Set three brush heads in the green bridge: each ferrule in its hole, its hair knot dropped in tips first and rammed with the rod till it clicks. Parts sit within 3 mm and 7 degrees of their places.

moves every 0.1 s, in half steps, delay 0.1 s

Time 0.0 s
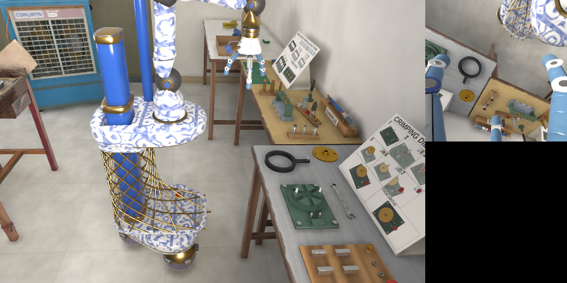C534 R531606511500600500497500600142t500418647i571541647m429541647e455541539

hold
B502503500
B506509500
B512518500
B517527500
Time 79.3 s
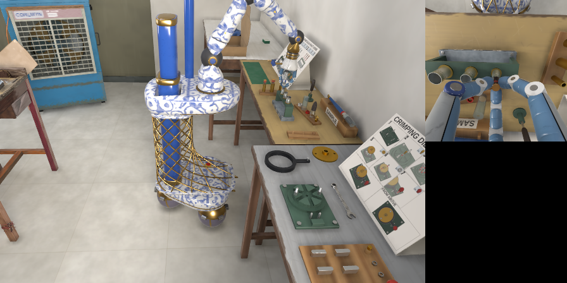C534 R600661621494600498542505591008t500487645i511506645m491505645e539550622

R500506500
R500504500
hold
hold
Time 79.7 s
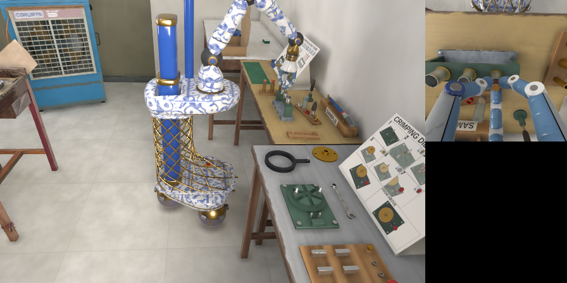C534 R600663621494600498542504591008t500487645i511506645m491505645e539551622

hold
Rt500503499i495497498m504497498
R500498500t500499500i499500500m501500500
R500496500i501500500m499500500
Rt500499500i501501500m499501500
R500496500t500498499i502501499m498501499
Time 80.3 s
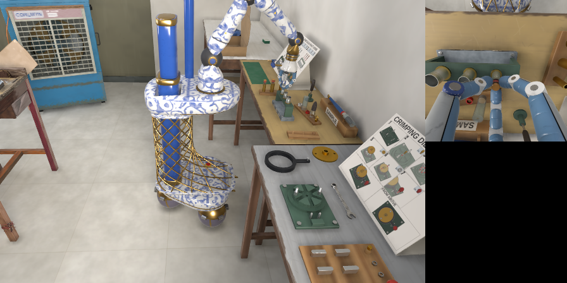C534 R600662621494600498542504591011t500485646i512507646m490506645e539551622

R500496500t500497500i502501500m498502500
R499492498t500491501i508505501m491506501
R498486501t500486501i513508501m485508501
R498474505500498500500t500487501i513508501m485508501
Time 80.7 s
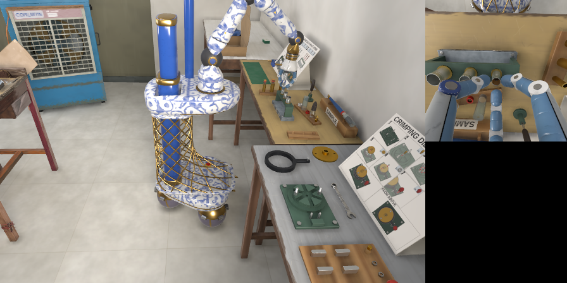C534 R600661621494600498542504591024t500479646i517510646m484509645e539550622

R493466514500496500500t500491500
R484476535502490499500
R476492558502484499500i502501500
R469502576501476497500
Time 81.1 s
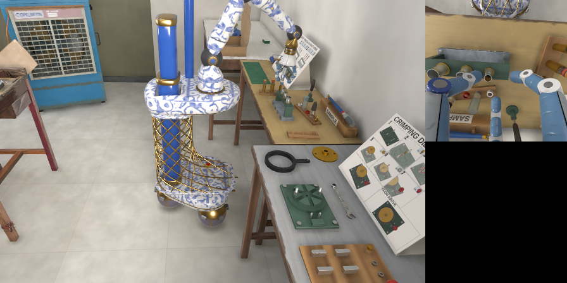C534 R598656626495600498537504593049t500467646i528516647m472516646e534548623

R462506585503472497500
R459510589503468497500
R463512587503468497500
R463512587503472497500
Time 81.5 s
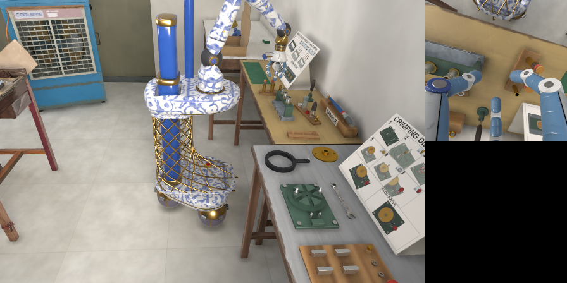C534 R589658645498600498515502599050t500467646i528517647m472516646e529546626

R464514584504476498500
R469514571504482498500
R478514552502490499500
R487518527
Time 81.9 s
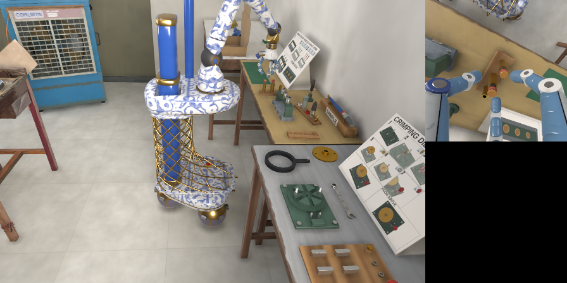C534 R582661662500600500499500600050t500467646i528517647m472516646e528546630

R495520509
R500512500
hold
hold
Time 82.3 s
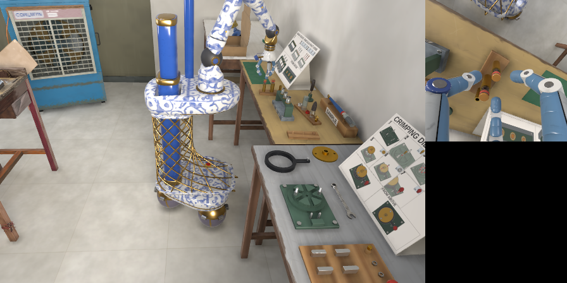C534 R581664664500600500499500600050t500467646i528517647m472516646e529547632

R501514502t500502500i497498500m502499500
R503528501t500508500i493496500m507496500
R503534501t500511500i490494500m510495500
R500532500t500511500i489494500m510494500
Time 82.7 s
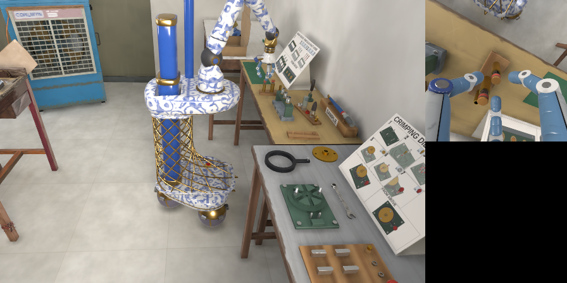C534 R582668664500600500499500600040t500472646i524514647m476514646e531548633

R500524500t500511500i489494500m510494500
R502514499t500501500i497498499m502499500
R500506500t500505498i493496496m506496497
Rt500504500i497498500m503498500
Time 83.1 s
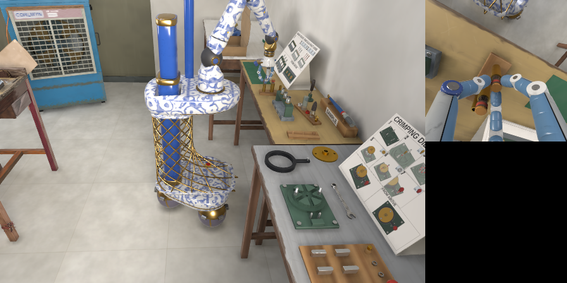C534 R582672664500600500499500600020t500481646i514508646m484509646e535550635

Rt500503501
Rt500498500i501501500m500501500
Rt500502498i496497497m505497497
Rt500506496i491495494m509495494
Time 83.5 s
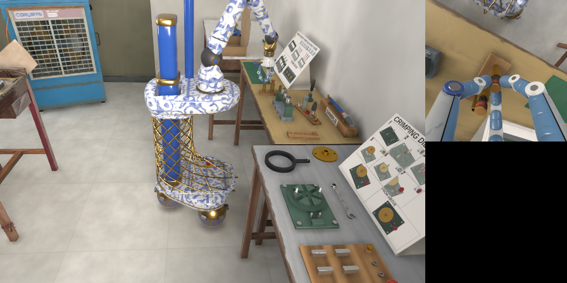C534 R582672664500600500499500600016t500483646i513507646m486508646e535550635

Rt500508496i490495494m510494494
R499490498t500507497m509495495
R499476498i492496496
R500456500
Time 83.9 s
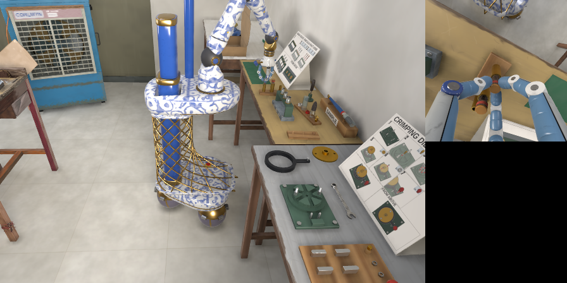C534 R582671664500600500499500600012t500485645i511506644m488507645e534550634

R502438499
R502430490500504500500
R503432475500508500500
R507446445500514500500
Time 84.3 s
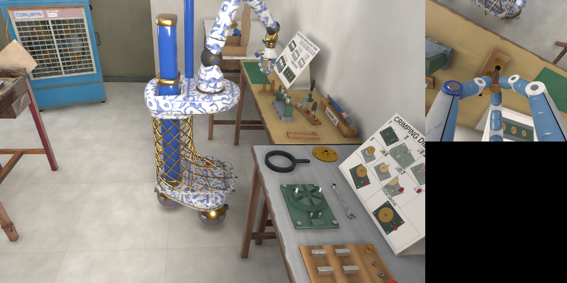C534 R582658662500600500501500600012t500485645i511506645m488507645e527546631

R514460418501518502500
R518472402501522502500
R522480396498526501500
R529484397498526501500
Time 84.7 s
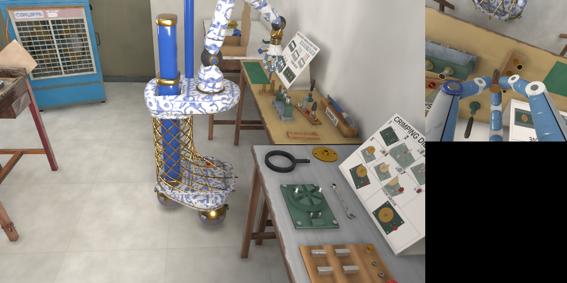C534 R585649644500600501515499599012t500485645i511506645m488507645e520543625

R535486397498526501500
R542486398498526501500
R544486402497524499500
R542488413497518499500
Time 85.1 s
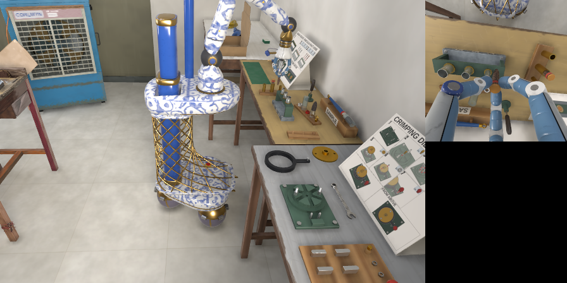C534 R593646622499600501535499594012t500485645i511506645m488507645e522544621

R536492424498512501500
R525500451499506498500
R513506475499502498500
R505504491
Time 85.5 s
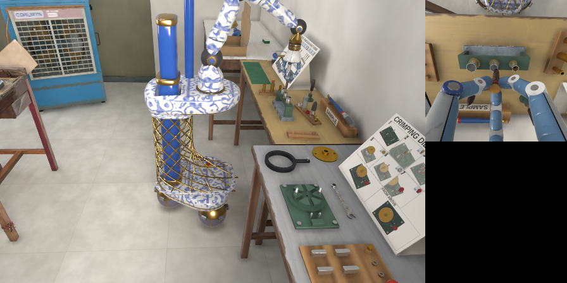C534 R600645608500600501542499591012t500485645i511506645m488507645e528546618

R501502497
hold
hold
R501508502
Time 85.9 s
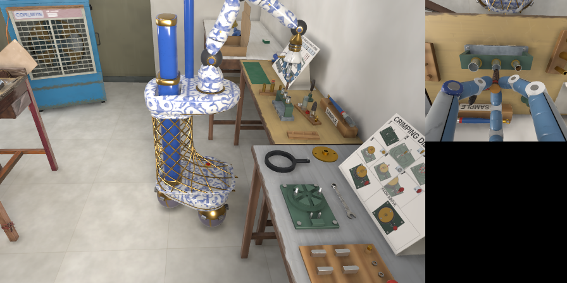C534 R600646608500600500542500591012t500485645i511506645m488507645e529546617

R499518503498500501500
R499534503496500500500
R501546502496500500500
R501550502496500500500
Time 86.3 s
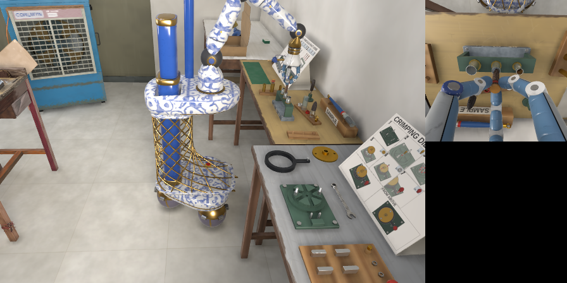C534 R600651608500600498542501591012t500485645i511506645m488507645e530547618

R500550500
R500538500
R500524500
R500514500i491496496m507495496
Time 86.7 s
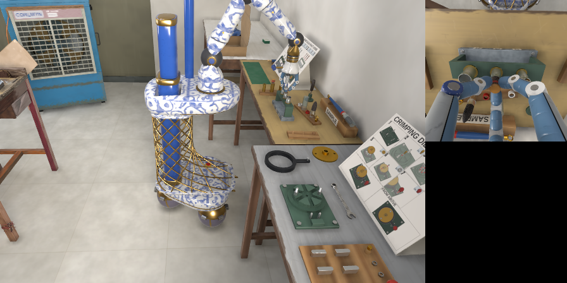C534 R600661608500600497542503591012t500485645i511506645m488507645e536549618

R500508500
R500504500
R500504500
hold
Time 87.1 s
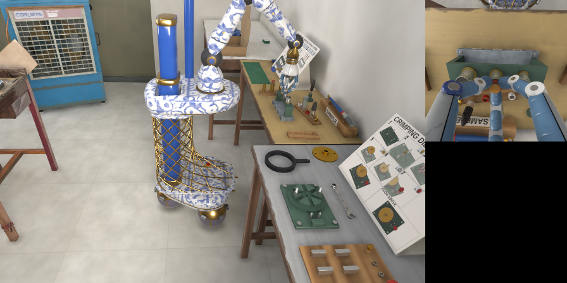C534 R600663608500600497542503591012t500485645i511506645m488507645e537550618

hold
hold
R500498500t500503499i496498498m504497498
R500496500t500499500i499500500m501500500
Ri501500500m499501500
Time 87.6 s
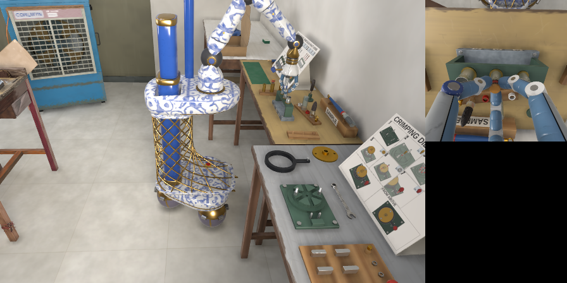C534 R600663608500600497542503591012t500484645i511506645m487507645e537550618

R500498500t500499500i501501500m499501500
R500496500t500498500i502501500m498501500
R500494500t500497500i502502500m498501500
R500490500t500491500i510506500m492505500
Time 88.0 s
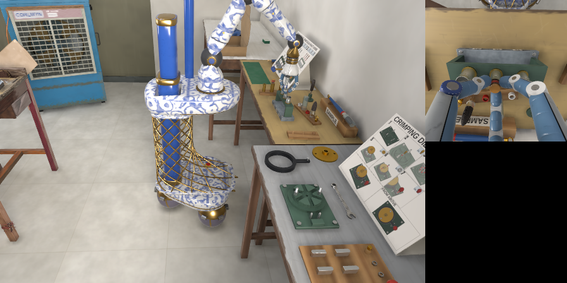C534 R600662608500600497542503591017t500482646i513507645m486508645e537549618

R499482503t500486501i515508501m487508501
R498472510500498500500t500487501i514508501m487508501
R497468525500494500500i509505501m491505501
R494478554500488500500t500496500i505503500
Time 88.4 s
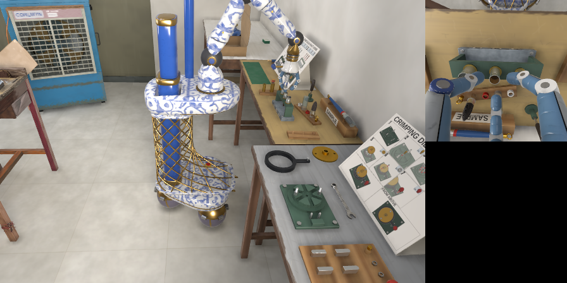C534 R600658609500600497541503591044t500469646i525515646m475515646e534548618

R490492580501482502500
R489500598503476501500
R489506604503474501500
R489508609503472501500e502504532
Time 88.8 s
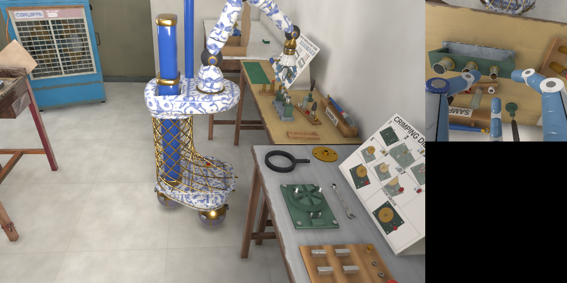C534 R598655625500600497529502596053t500465646i530517646m470517647e531547622

R489508609504470500500e505506533
R489510609504472500500
R488512602503476501500
R489512589503482501500
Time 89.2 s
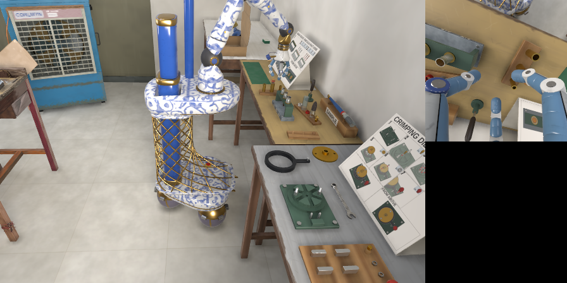C534 R596657648500600499508501600054t500465646i530518646m470517647e532548629

R491510571502490499500
R495516539502494499500
R499520513
R501514502
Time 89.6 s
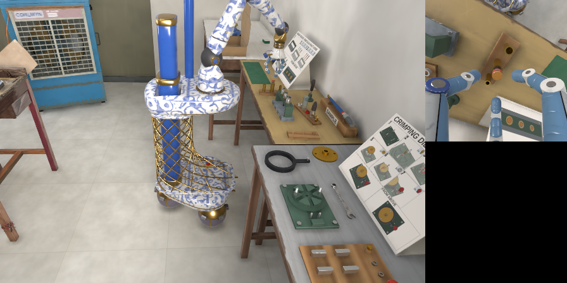C534 R594660664500600499498501600054t500465646i530518646m470517647e535550634

R500504500
hold
hold
R502514499t500502500i498499500m502499500
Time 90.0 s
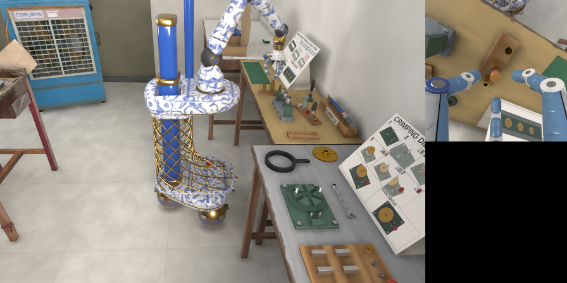C534 R594662664500600500498500600054t500465646i530518646m470517647e536551634

R502528499t500508500i493496500m507496500
R500532500t500512500i490494500m510494500
R500530500t500512500i490494500m510494500
R500524500t500512500i490494500m511494500
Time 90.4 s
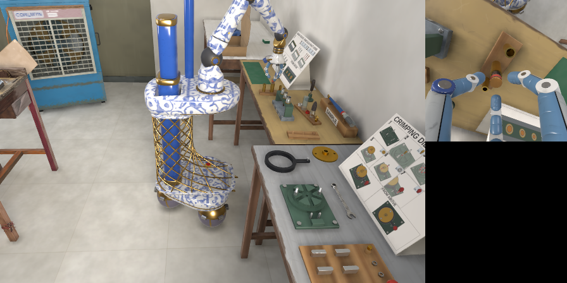C534 R594668664500600500498500600036t500474647i523513646m478513647e539552635

R500516500t500501499i498499499m502499499
R500508500t500505498i494497497m507496497
Rt500504500i497498500m503498500
Rt500503501i498499501
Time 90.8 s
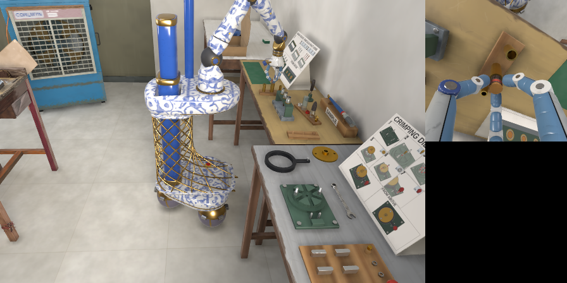C534 R594671664500600500498500600020t500482645i516509645m485508645e541554636

Rt500498500i501501500m499500500
Rt500502498i496498497m505497497
Rt500506496i491495495m509495494
R500498500t500508496i491494495m510495494
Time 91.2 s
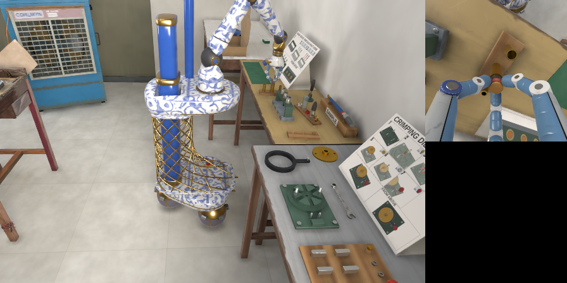C534 R594671664500600500498500600018t500483645i515509645m486508645e541554636

R500488500t500507497m509495495
R500476500m508496496
R499454498
R498438496i491496496
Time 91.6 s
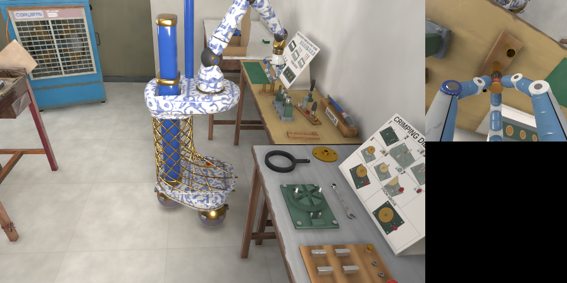C534 R594667664500600500498500600016t500483645i515508645m487507644e540553636

R495432489500504500500
R494436474500508500500
R490448444501512502500
R484462416501514502500
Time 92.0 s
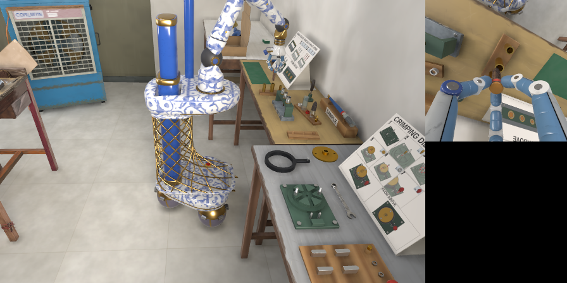C534 R593653660501600500502500600016t500484645i515509645m487507645e531548631

R480476400498518501500
R482484395498520501500
R490486392499522503500
R500488390499522503500
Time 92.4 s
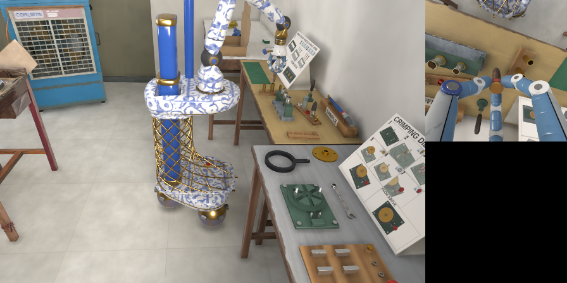C534 R590648638500600501516499599016t500484645i515509645m487507645e522544624

R513488391498522501500
R523488393498522501500
R532488396498522501500
R538490400498518501500
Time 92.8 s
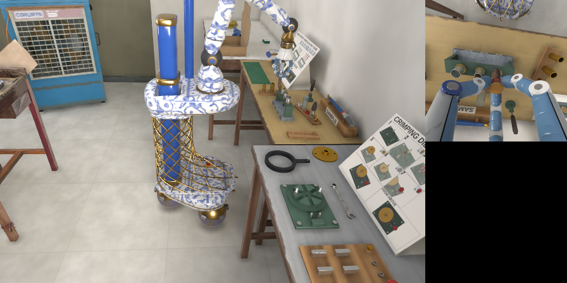C534 R593645614500600501532499595016t500484645i515509645m487507645e521544619

R538490408497514499500
R534492421497510499500
R522500448499506498500
R513506473
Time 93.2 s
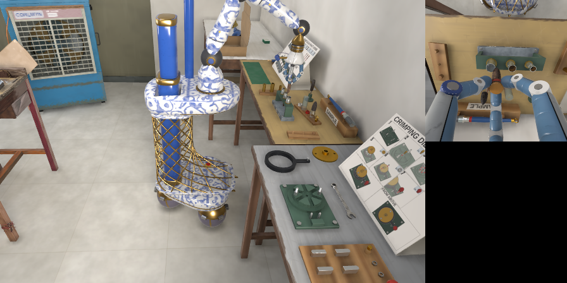C534 R601644596500600501542500591016t500484645i515509645m487507645e529546616

R504504490
hold
hold
R501500502
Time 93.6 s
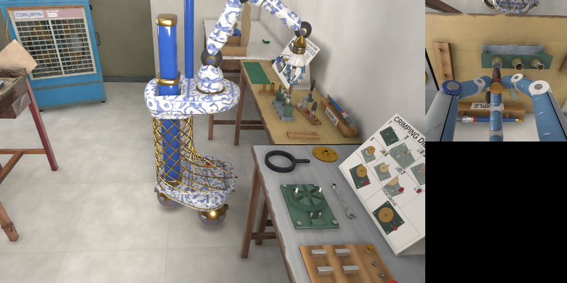C534 R602644594500600501542499591016t500484645i515509645m487507645e531547614

hold
hold
R501508502498500501500
R502520504i492494496
R503536501501500502500
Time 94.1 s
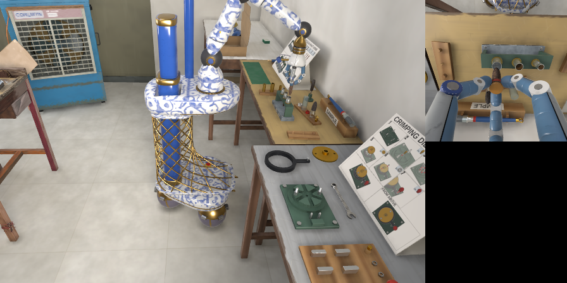C534 R602645594500600500542500591016t500484645i515509645m487507645e532547615

R500550500502500504500
R500556500500500504500
R501554502
R500540500
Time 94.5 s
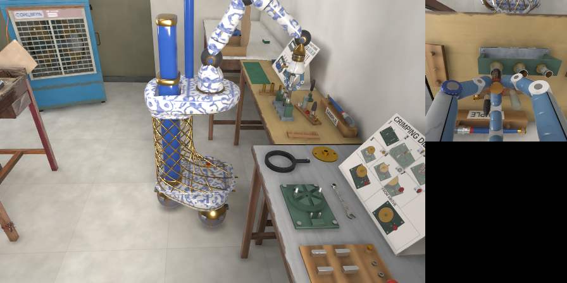C534 R602655594497600500542501591016t500484645i515508645m487507645e537550614

R500526500
R500514500
R500508500
R500506500
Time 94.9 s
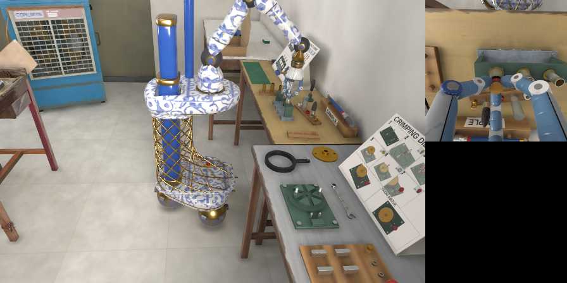C534 R602662594497600500542501591016t500484645i515508645m487507645e541552614

R500504500
Ri491495496m507495497
hold
hold
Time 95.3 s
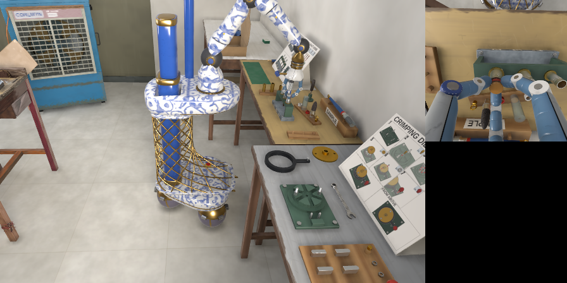C534 R602663594497600500542501591016t500484645i515508645m487507645e541552614

hold
Rt500506497i492495496m507496496
R500498500t500503499i497498498m503498498
R500496500t500499500i501500500m499500500
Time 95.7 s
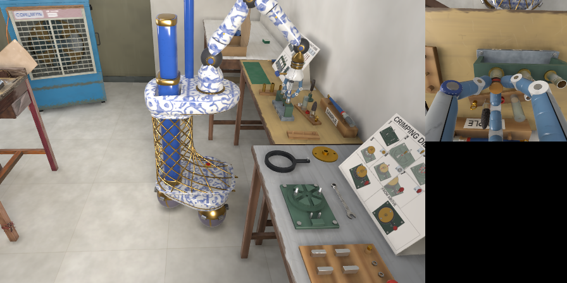C534 R602663594497600500542501591016t500483645i514509645m487507645e541552614

R500496500t500499500i501501500m499501500
R500496500t500498500i501501500m499501500
R500496500t500498500i502501500m498501500
R500492500t500496500i503502500m497502500
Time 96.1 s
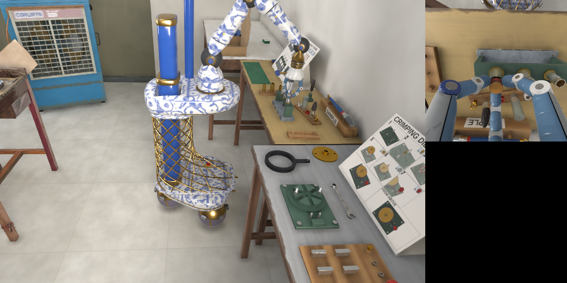C534 R602662594497600500542501591020t500481645i516510645m485508645e541552614

R500484500t500490501i509505501m490506501
R504474505t500485501i514508501m485509501
R512466514
R529470533t500493500e506502519
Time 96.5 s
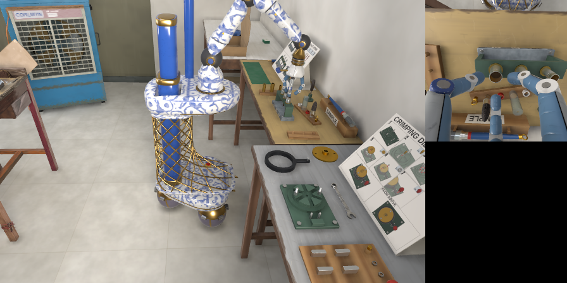C534 R603658595497600500542501591045t500469646i526516646m474515646e539551614

R545480551t500497500
R558488567
R563490573501502497500m499501500
R564492575
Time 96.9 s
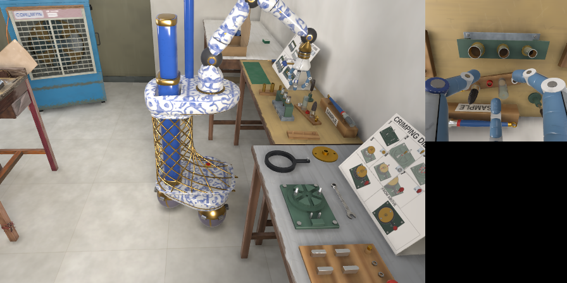C534 R613653607497600500542501591056t500464646i531518646m469517646e543553618

R566494576
R566496576
R566496576501502497500
R566496575500502496500
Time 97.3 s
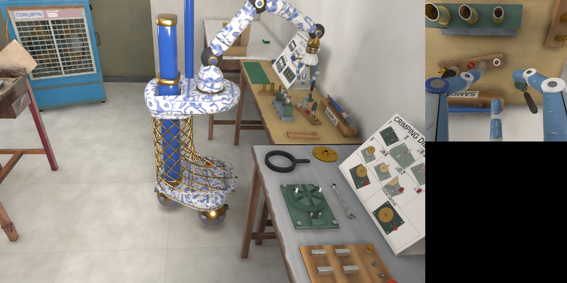C534 R628652624498600500543501590056t500464646i531518646m468518646e552559624

R566496575
R563496573
R560498570501500497500
R551500559
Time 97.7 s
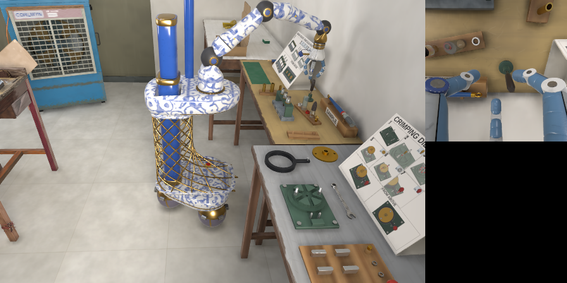C534 R642651640499600500544501590056t500464646i531518646m468518646e562570631

R538504545
R521512524
R507518506
R502512499
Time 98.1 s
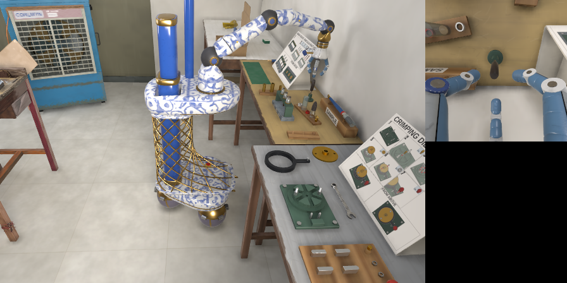C534 R649653648499600500544500590056t500464646i531518646m468518646e570580635

R499504498
hold
hold
R501520497t500503500i499499500m502499500
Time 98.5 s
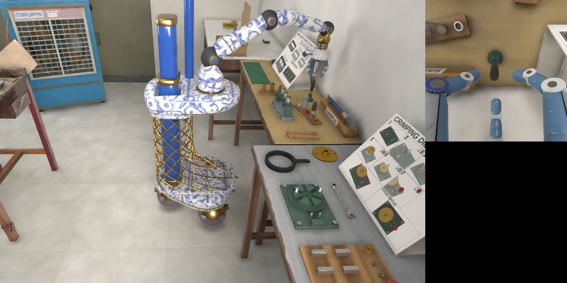C534 R649654648500600500544500590056t500464646i531518646m468518646e570580635

R501542493t500508500i494496500m507496500
R500550496t500512500i491494500m510494500
R499550498t500512500i491494500m510494500
R500550500t500512500i490495500m510494500
